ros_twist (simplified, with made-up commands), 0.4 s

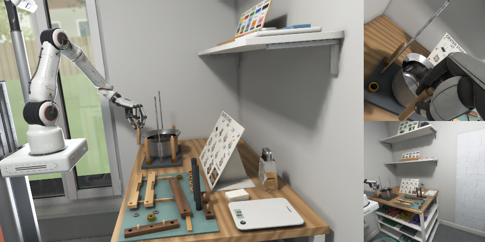R 438 358 194, 16 -17 -97, 97 -17 19, 10, tips 21 50 176, 33 82 178, 7 81 177, -14 61 80, -31 60 72. Base. Camera 656 -1246 554, 3 98 -21, 100 -5 -8

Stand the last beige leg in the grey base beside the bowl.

twist: {linear: {x: 0.115, y: 0.195, z: -0.036}, angular: {x: -0.12, y: -0.11, z: 0.30}}
gripper: {position: 0.000}
thumb: {thumb_x: -0.003, thumb_y: -0.002, thumb_z: 0.002}
index: {index_x: 0.000, index_y: 0.000, index_z: 0.000}
middle: {middle_x: 0.000, middle_y: 0.000, middle_z: 0.000}
ring: {ring_x: 0.000, ring_y: 0.000, ring_z: 0.000}
little: {little_x: 0.000, little_y: 0.000, little_z: 0.000}
cmd_vel: {linear: {x: 0.000, y: 0.000}, angular: {z: 0.000}}
